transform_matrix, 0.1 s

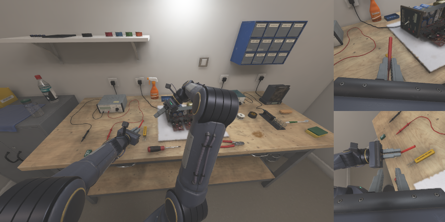R 390 -413 219, 45 66 -60, 41 -75 -52, 26. L 486 -330 106, 39 -83 -40, -92 -34 -20, 7. Camera 28 -69 615, 52 -61 -60, -76 -65 0
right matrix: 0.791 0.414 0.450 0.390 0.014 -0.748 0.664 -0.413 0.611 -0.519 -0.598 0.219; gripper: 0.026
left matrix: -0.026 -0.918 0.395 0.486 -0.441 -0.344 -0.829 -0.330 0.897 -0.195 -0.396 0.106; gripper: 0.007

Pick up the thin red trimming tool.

right matrix: 0.840 0.419 0.346 0.424 0.031 -0.673 0.739 -0.391 0.542 -0.609 -0.579 0.207
left matrix: -0.157 -0.932 0.327 0.490 -0.379 -0.249 -0.891 -0.306 0.912 -0.264 -0.314 0.117; gripper: 0.000
